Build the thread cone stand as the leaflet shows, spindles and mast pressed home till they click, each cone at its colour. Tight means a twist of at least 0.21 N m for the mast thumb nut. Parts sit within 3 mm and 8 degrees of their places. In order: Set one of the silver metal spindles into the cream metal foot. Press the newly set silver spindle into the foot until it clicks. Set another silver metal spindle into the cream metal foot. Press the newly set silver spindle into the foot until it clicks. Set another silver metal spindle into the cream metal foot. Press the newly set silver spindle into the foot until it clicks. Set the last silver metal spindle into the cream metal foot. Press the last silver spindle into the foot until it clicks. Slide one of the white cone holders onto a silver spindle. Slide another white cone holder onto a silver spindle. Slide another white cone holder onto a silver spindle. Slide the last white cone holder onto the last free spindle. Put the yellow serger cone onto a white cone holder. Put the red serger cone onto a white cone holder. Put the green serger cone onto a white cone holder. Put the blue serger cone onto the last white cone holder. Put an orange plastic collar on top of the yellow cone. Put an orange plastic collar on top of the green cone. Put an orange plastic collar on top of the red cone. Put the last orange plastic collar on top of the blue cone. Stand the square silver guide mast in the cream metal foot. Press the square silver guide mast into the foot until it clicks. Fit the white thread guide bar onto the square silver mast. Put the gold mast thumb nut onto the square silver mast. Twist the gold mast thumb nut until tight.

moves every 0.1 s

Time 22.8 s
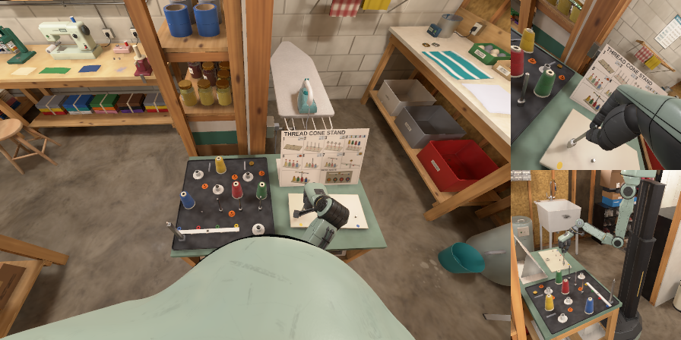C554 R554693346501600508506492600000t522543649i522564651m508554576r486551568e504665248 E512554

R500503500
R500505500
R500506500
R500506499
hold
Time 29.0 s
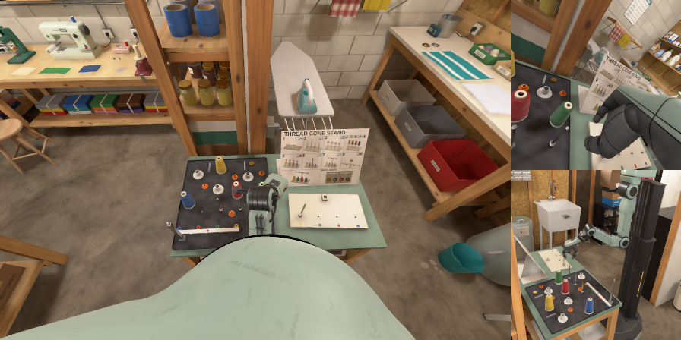C554 R517685352504600507548492588018t520530649i520582650m508552589r486549580e501665241 E512554

R476502509500507501500
R489501504
R498501500500500500500
hold
R500500500
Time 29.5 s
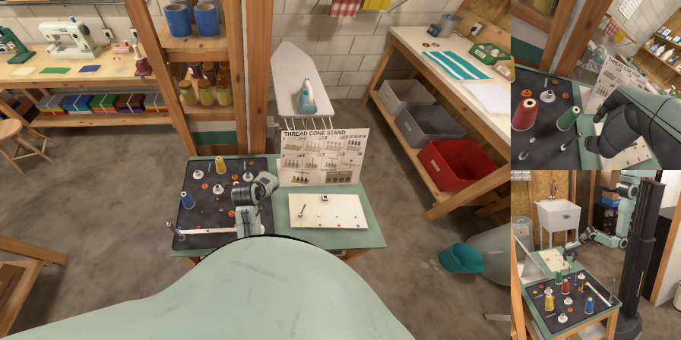C554 R508686355505600507555492583018t520530649i520582650m508552589r486549580e501666245 E512554

R499507501t500504500i500497500
R496520502t500506500i501495500
R495527502
R497525501t500505500i501495500
R499520500t500504500i500495500
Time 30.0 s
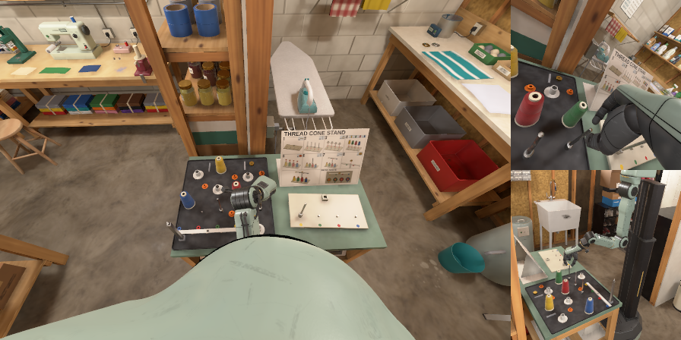C554 R507696355505600506555492583009t520537649i521577650m508553589r486549580e502666242 E512554

R499515500t500504500i500495500
R499509500t500505500i500495500
Rt500505500i501495500
Rt500505500i501495500
Rt500505500i501495500
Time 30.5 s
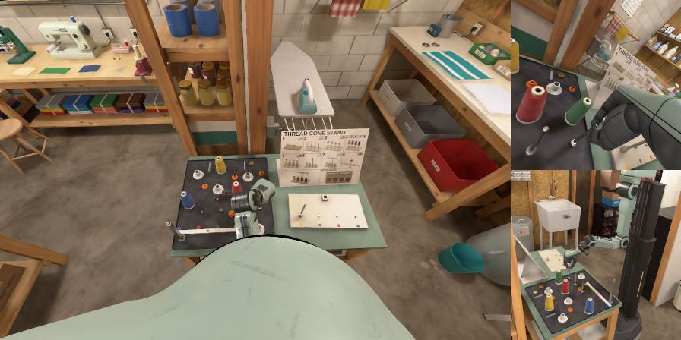C554 R506700355505600506555492583000t520544649i522569650m508553589r486549580e502665241 E512554

Rt499501500
Rt500504498i500496498r500500499
Rt501509497i501492497m500500496r500500497
R500495500t501513496i501490496r500500496
R501485500m500500496
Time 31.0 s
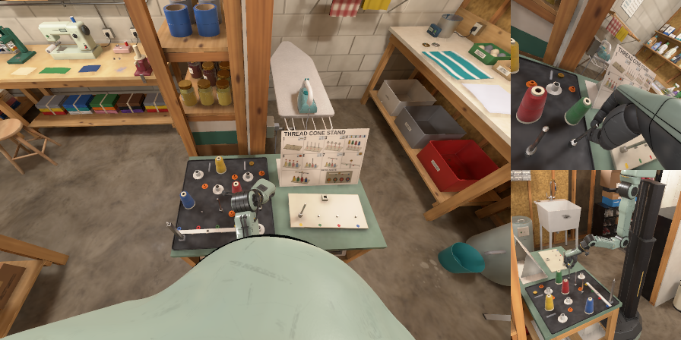C554 R506700355505600506555492583000t520545649i522567650m508553587r486549578e502665241 E512554

R508477502i502489496m500500496r500500497
R520474504m500500496r500500497
R532477506m500500496r500500497
R542484506m500500496r500501497
R548489504t502511496m500500496r500501497
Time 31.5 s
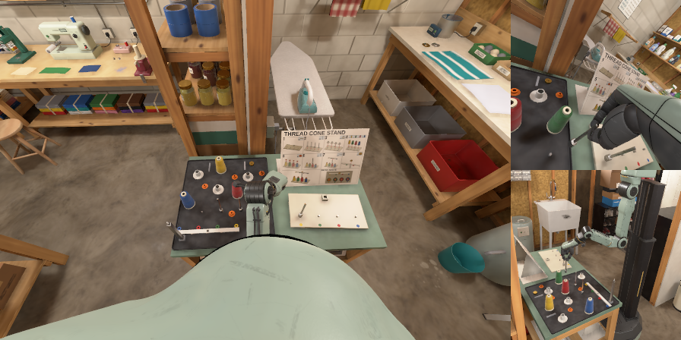C554 R520688357504600506555492583000t519545649i522567650m508553580r486549572e501666246 E512554

R550491502
R550493499m500501497r500501497
R549494496
R549494493
R549495489r500501499
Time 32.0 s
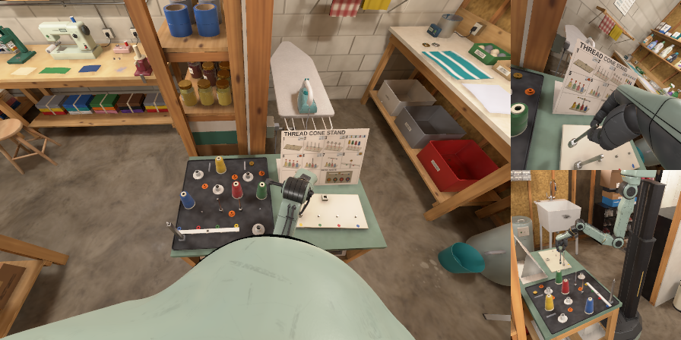C554 R547684356504600506554493584000t520545648i522567650m508554576r486550568e504665252 E512554

R548497486
R546499484
R543504482
R538510482
R528515486
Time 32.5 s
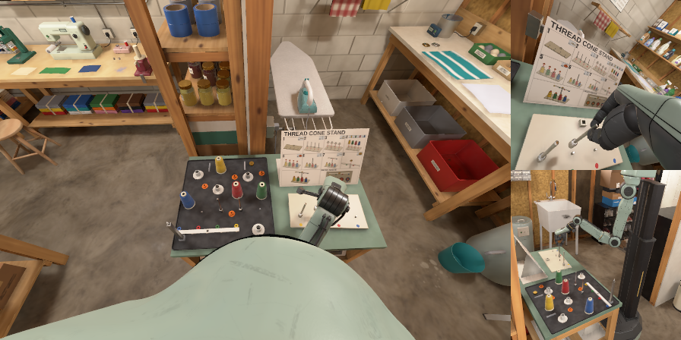C554 R572685347504600507554492584000t520545648i522567650m508554576r486551568e508665253 E512554

R515520492
R505517497
R500508500
hold
hold
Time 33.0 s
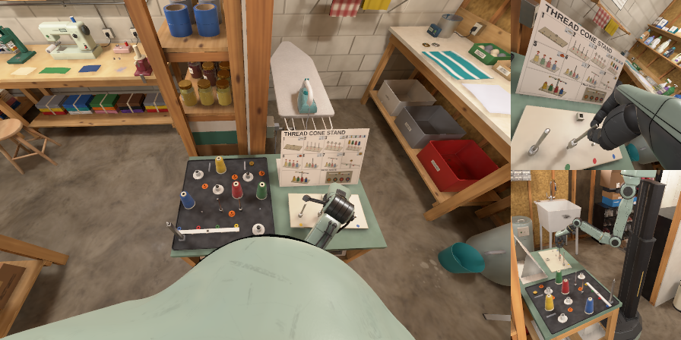C554 R576692345504600506555492583000t520545648i522567650m508554576r486551568e508665252 E512554

hold
hold
hold
hold
R500499500
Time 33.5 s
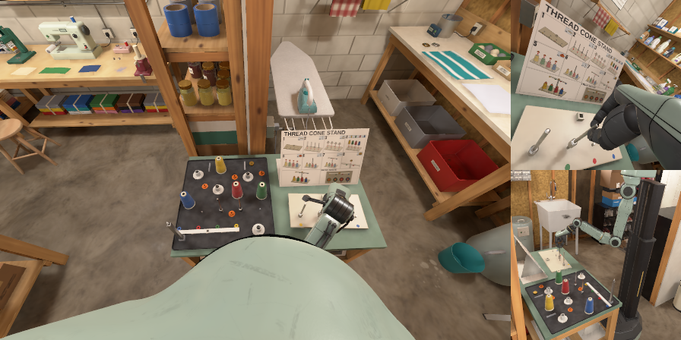C554 R576692345504600506555492583000t520545648i522567650m508554576r486551568e507665252 E512554

hold
hold
hold
R499500499
R499501499
R499502499
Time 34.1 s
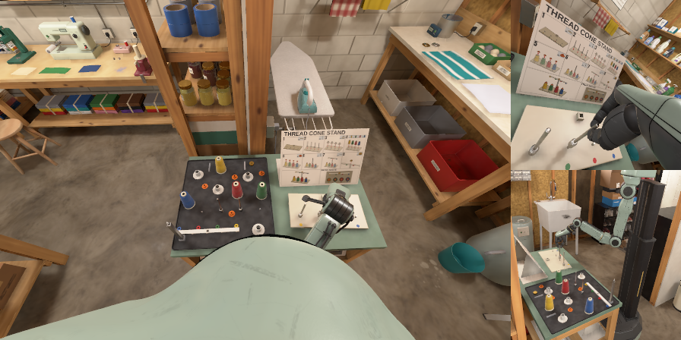C554 R575692345504600507555492583000t520545648i522567650m508554576r486551568e507665251 E512554

R500502499
R500502499
R500502499
R499502499
R499502500
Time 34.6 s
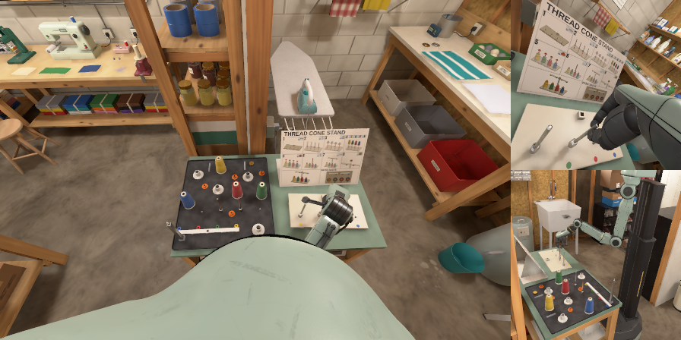C554 R575693344504600506555492583000t520545648i522567650m508554576r486551568e507665251 E512554

R500504500
R500506500
hold
hold
hold
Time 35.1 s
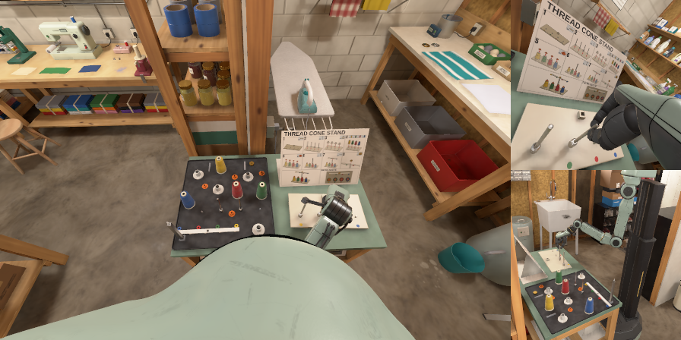C554 R575694344505600507555492583000t520546648i522567650m508554576r486551568e506665251 E512554

R500499500
R500495500
R500492500t503511497
R500491500
hold
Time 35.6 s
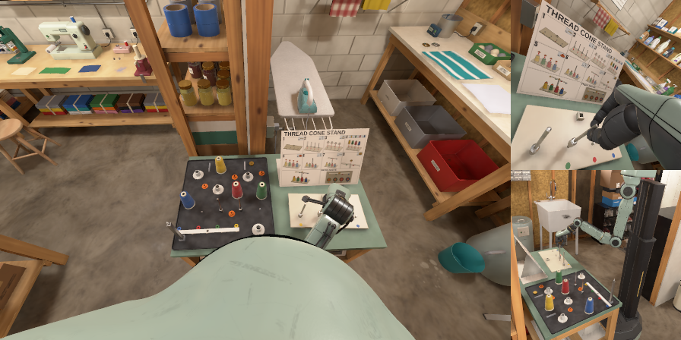C554 R575691344504600507555492583000t520545648i522567650m508554576r486551568e507665251 E512554

R500500500
hold
hold
hold
R500501500
hold
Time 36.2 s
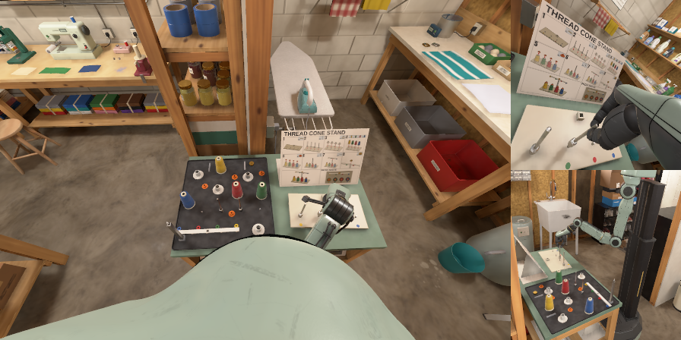C554 R575691344504600507555492583000t520545649i522567650m508554576r486551568e507665251 E512554

R501502499
R501502499
R501502499
R501502499
R500502500
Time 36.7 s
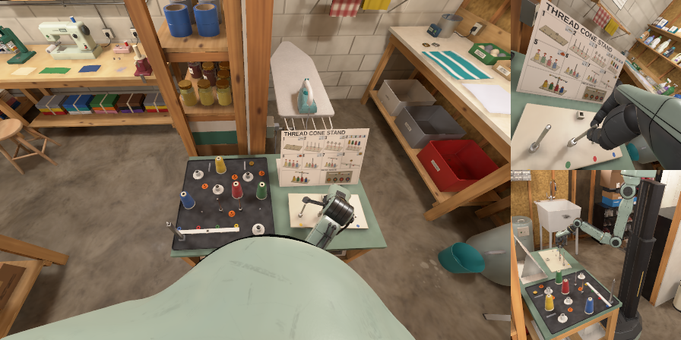C554 R576693344504600506555492583000t520545649i522567650m508554576r486551568e507665251 E512554

R500502500
R500504500
R500506500
hold
hold
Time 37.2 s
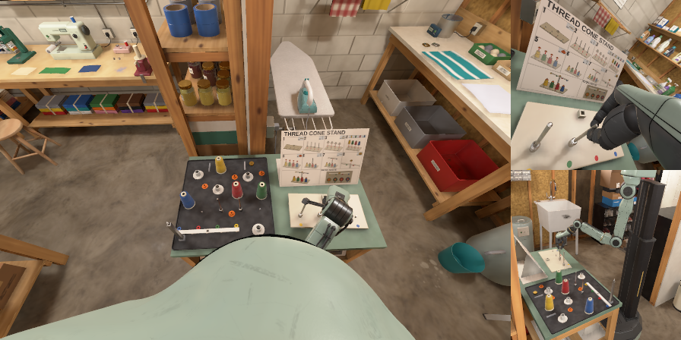C554 R576695344504600506555492583000t520545649i522567650m508554576r486551568e506665250 E512554

R500500500
hold
R500501500t501509498i501492498
R499504500t500503499i500497499
R499506501t500499500i500500499
R500504501i500500499
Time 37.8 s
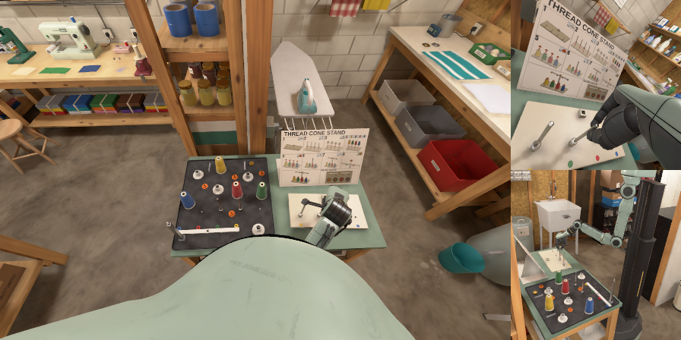C554 R576697344504600506555492583000t520544649i522568650m508554576r486551568e506665250 E512554

R500500500t500499500i500501500
R500497500i500501500
R500495500t501497499i500503500
R499490499t500493500i499507500m500499503r500499503
R498486497t500490500i499510500m500500505r500498507
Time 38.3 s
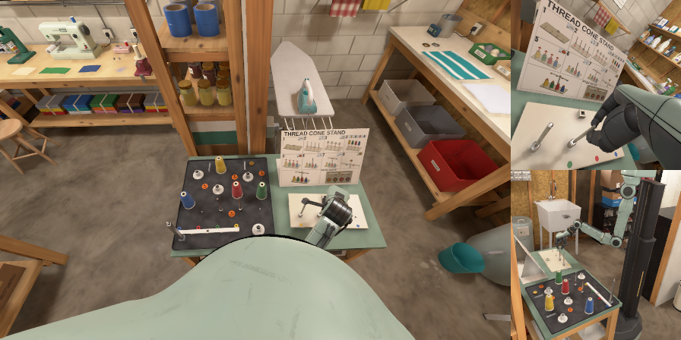C554 R575694344504600507555492583004t520540648i522572650m508554577r486551568e506665250 E512554

R495484494t499489500i498511500m500497506r500497508
R492485490t500492500i499508500m500499508r500499507
R492491489m499501505r500500505
R493499490t500498500m499501505r500500503
R496504495m500500503
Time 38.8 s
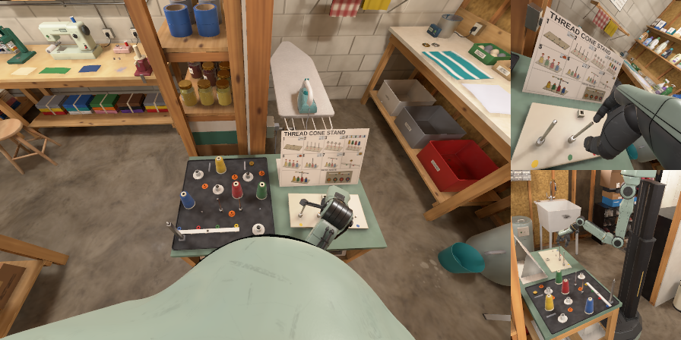C554 R572689340505600507555492583020t520529649i520583650m508553586r486549578e504665247 E512554

R499506499m500500503
R500508500
R500509500
R499510499m500500501
R499511499
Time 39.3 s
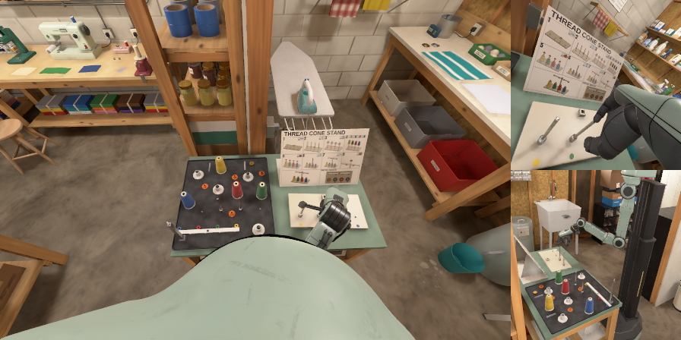C554 R572691340505600508555490583020t520529649i520583649m508552589r486548579e503666247 E512554

hold
R500510499i500500501
hold
Ri499500501
R499508499t500501500i499502501
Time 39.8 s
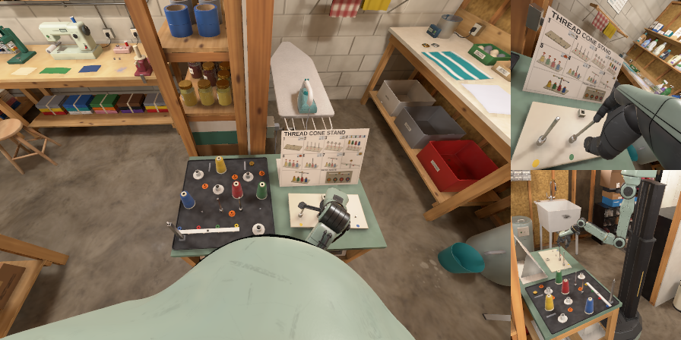C554 R572691340506599509554489583021t520529649i520584650m508552589r486548579e503666246 E512554

R498495500t500503500i500498500
R495482500t500506499i501494499m500500497r500500498
R480475504t500507499i501492499m500500496r500500496
R461478506t500507499i501493499m500500496
R451486507t500496501i500502501m500500503r500500503
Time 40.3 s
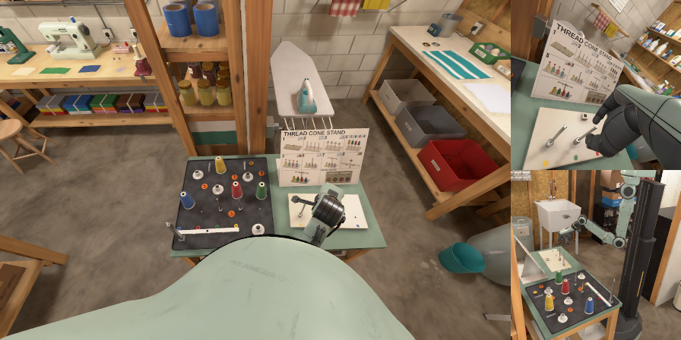C554 R562682340505600507555492583010t520536648i521578649m508552585r486548576e501666245 E512554

R449493508i499504501m500500503
R449499508
R450502508t500498500m500501501
R450503508
R449503508m500500501
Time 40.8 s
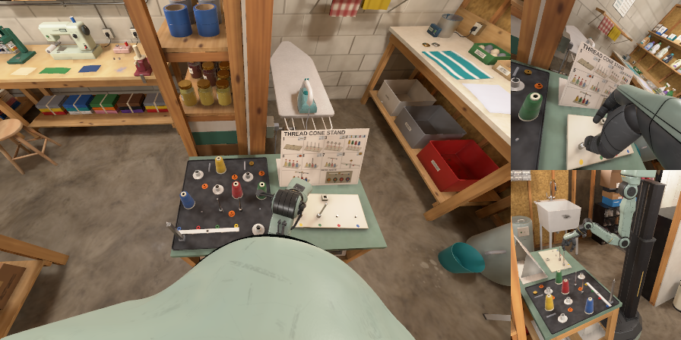C554 R534681345505600506555492583018t520530649i520582650m508553589r486548580e500665239 E512554

R448505508
R449506508
R450505509
R449505508
R449505508
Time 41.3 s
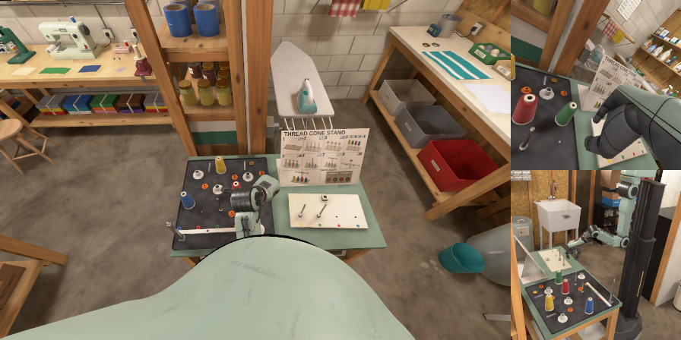C554 R506684350506600507555491583018t520531649i520582650m508552589r486548580e502665241 E512554

R450504509
R454504508
R462504506
R478502504
hold
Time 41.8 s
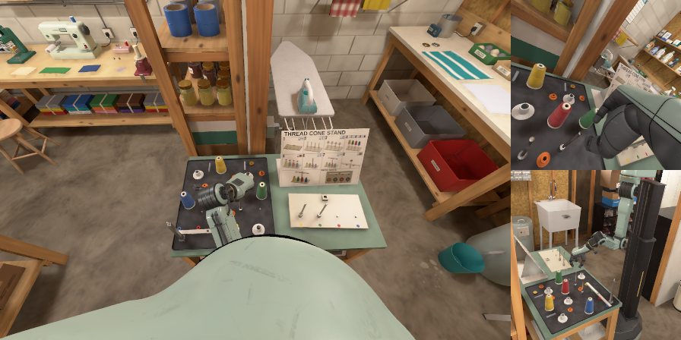C554 R484686353506600507555491583018t520531649i520582650m508552589r486548580e500665249 E512554

hold
hold
hold
R500500500
R499507501t500503500i501496500
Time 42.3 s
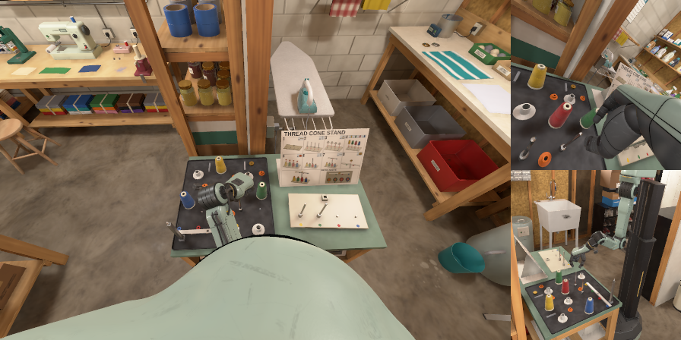C554 R484686353505600507555492583018t520531649i520582650m508552589r486548580e499665249 E512554

R496520503t500505500i501494500
R495526503500500501500
R497525502t499504500i500494500
R498521501t499503500i500495500
R499516500t500503500i501494500
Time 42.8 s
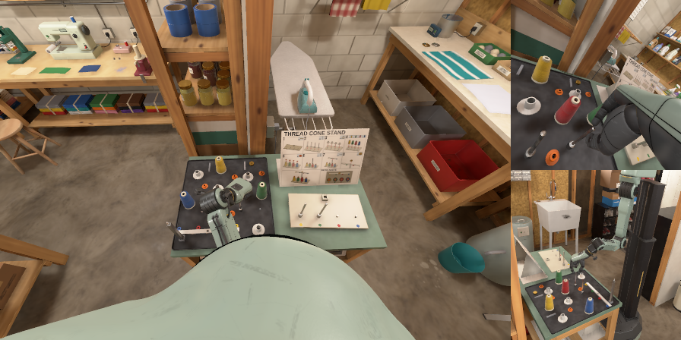C554 R482697355504600506555493583007t519537649i521573650m508552589r486548580e500665247 E512554

R500509500t501504500i501494500
R500503500t500504500i500494500
Rt500504500i500494500
Rt500504500i501494500
R500500500t500504500i501496500
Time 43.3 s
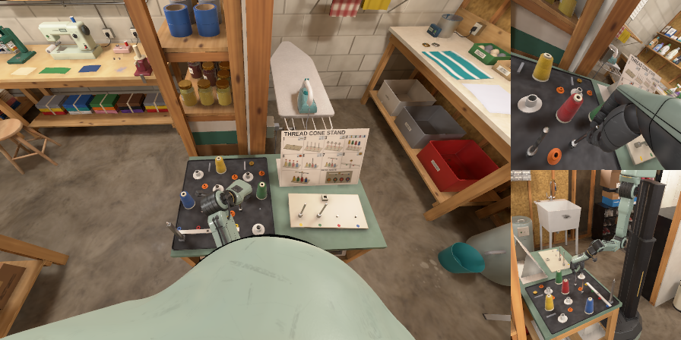C554 R482700355504600506555492583000t519541649i522566651m508552589r486548580e501666246 E512554

Rt500503499i501495498r500500499
Rt501507497i502491496m500500497r500500497
R501494500t501512496i501489496m500500496r500500496
R501483500i501494497r500500496
R509475503t501508498i500499499m500500496r500500497
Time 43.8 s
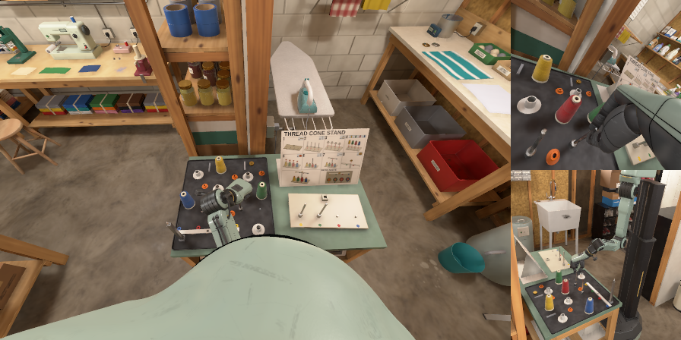C554 R483696355504600507555492583000t519539649i523560650m508552586r486549576e500665247 E512554

R524472507t502507498i500500499m500500496r500500497
R538476511t502508498m500500496r500501497
R547483512t502509498m500500497r500501497
R551489512t502511497i500498499m500501497r500501497
R553492511t502512497m500501497r500501497
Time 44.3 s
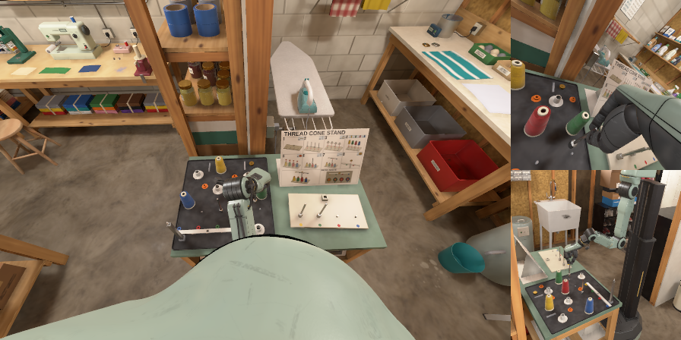C554 R503685360503600506555493584000t519539649i523561650m508553580r486550571e500665251 E512554

R554495509t502514496i500497498m500501497
R554497507t502515496i501495498m500501497r500501498
R554497505i501494497r500501498
R555497504t503513496i501494497
R555498502i501494497r500501499
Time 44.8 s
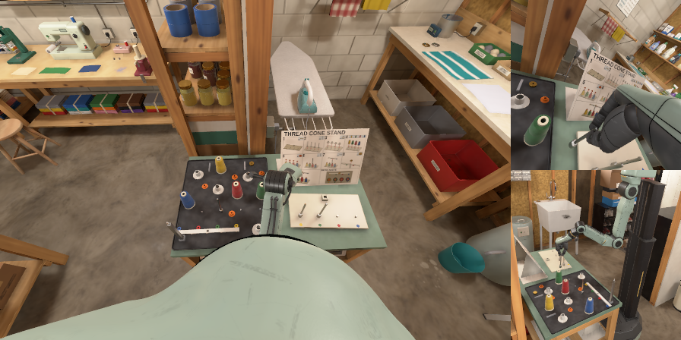C554 R533683363503600506554493584000t519540649i523561650m508554576r486551568e504665255 E512554

R554498500i501494497
R554497497
R554497496
R554497494
R554498492
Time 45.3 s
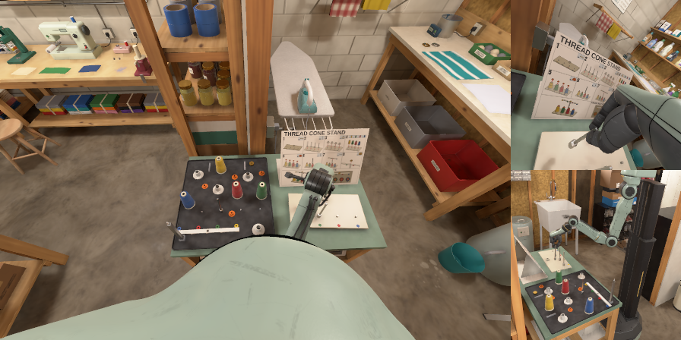C554 R564682361503600506554493584000t520540649i523561650m508554576r486552567e511664262 E512554

R553498490
R553497489
R553497487
R552498484
R552500483
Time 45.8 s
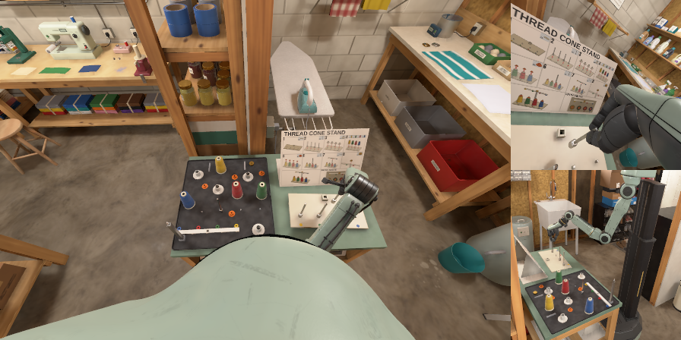C554 R590681355503600506554493584000t520540649i523561650m508554576r486552567e523661267 E512554

R551502482
R548507481t503514496i501495498
R544513481
R532518485
R517522492
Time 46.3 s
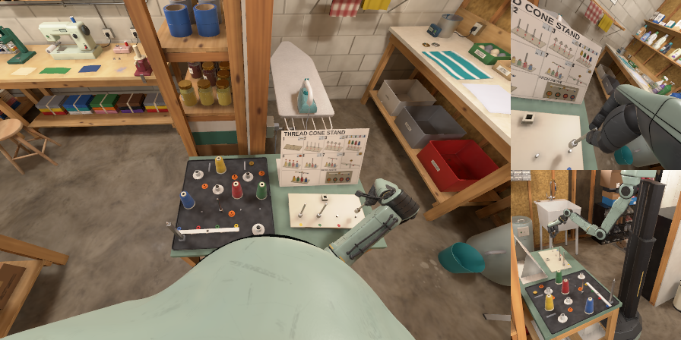C554 R616685345503600507555493584000t520540649i523561650m508554576r486552567e535657267 E512554

R506519497
R500509499
hold
R499500500500500499500t503511497i500498499
Rt502507498i500500499r500499501
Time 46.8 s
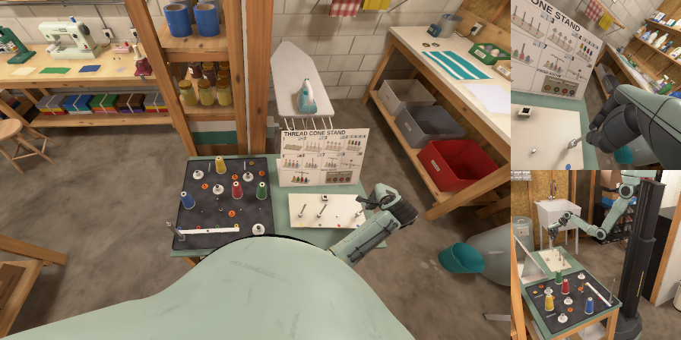C554 R619692343504600507555492583000t520540649i523561650m508554576r486552567e535657266 E512554

Rm500499502r500499502
Rt501509498
R500500501m500499503r500499502
R500501501499500500500
R501501500
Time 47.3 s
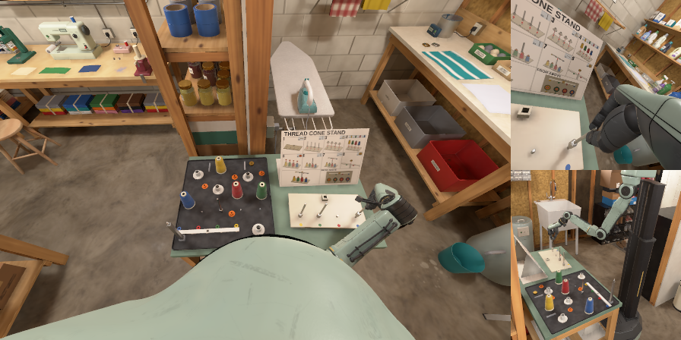C554 R619692344504600506555493584000t520540649i523561650m508553579r486550570e535657267 E512554

R501501500499500500500
R501501500
R500501500499500501500
hold
hold
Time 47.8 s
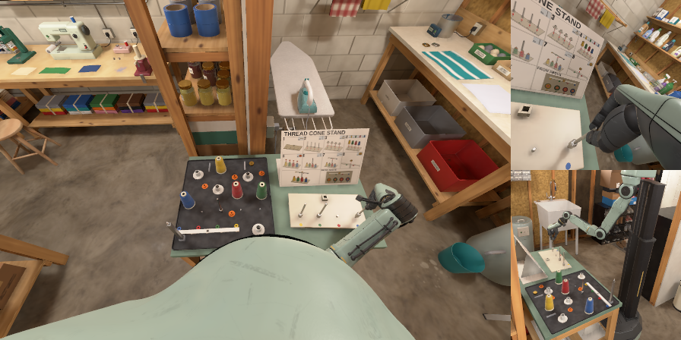C554 R620692344503600504555495584000t520540649i523561650m508553579r486550570e536657267 E512554

R499500500
R499501501
hold
R500502500
R500504499
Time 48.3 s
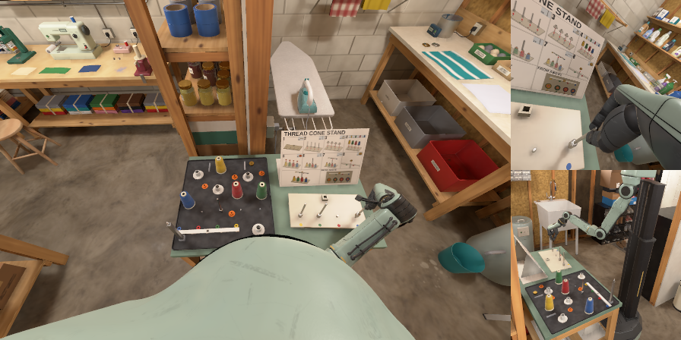C554 R620693344503600504555495584000t520540649i523561650m508553579r486550570e535657267 E512554

R500506499
R500504500
hold
hold
R500503501t501506499
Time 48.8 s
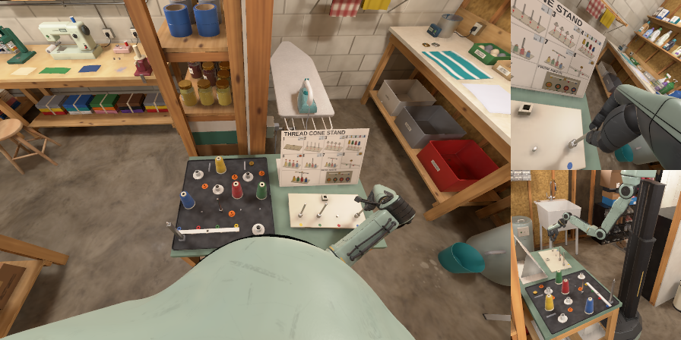C554 R620695344503600504555495584000t520540649i523562650m508553579r486550570e535657267 E512554

R500507501t500502499i500500501
Rt500500499
R500500500t500499500i500501500
R500497500
R500495500t501499500i500501500
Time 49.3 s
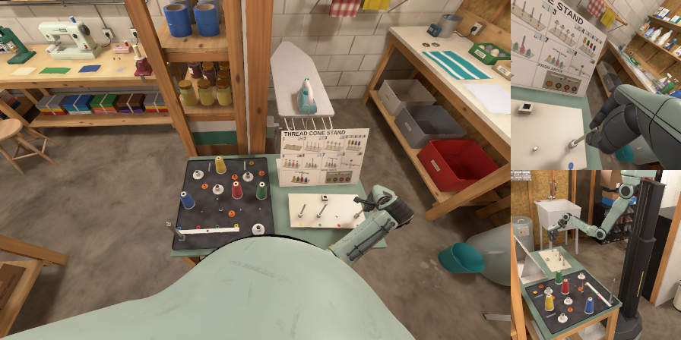C554 R620696344503600504555495584001t519538649i522563650m508553579r486550570e535657267 E512554

R499490499t500497500i499503501
R498486496t500494500i499507501m500500503r500499503
R495484491t500492500i499511500m500499506r500499506
R492485487t500491500i499512499m500500507r500499507
R491492487t500491500i498515499m500500506r500499505
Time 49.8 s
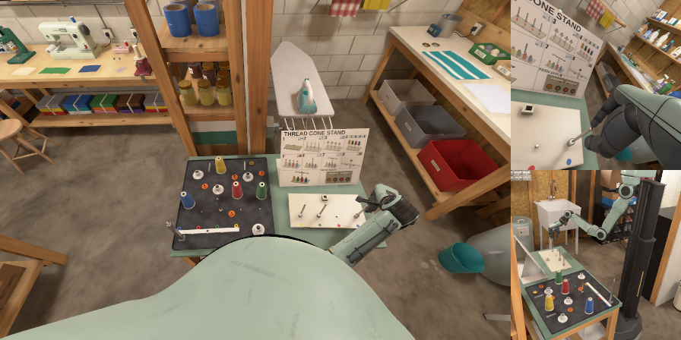C554 R618689341503600505555494584015t520529649i521573651m508552585r486549576e534658265 E512554

R492499489500500500500t500493500i499510499m500500503r500500503
R495504493t500497500i499505499m500500502r500500502
R499506498t500500499
R500507500t500502500
R500510500t500502500
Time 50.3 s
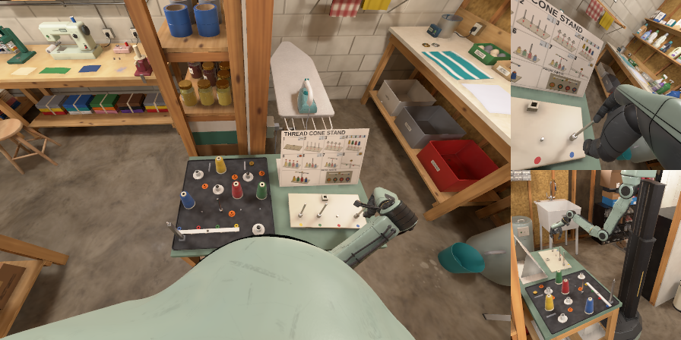C554 R616690338504600505555493584024t520524648i520583650m508552589r486549579e531659263 E512554

R500512499t500503500m500500501
R499514499t500503500
Rt500503500i500502501
hold
Ri500503501
Ri499503501
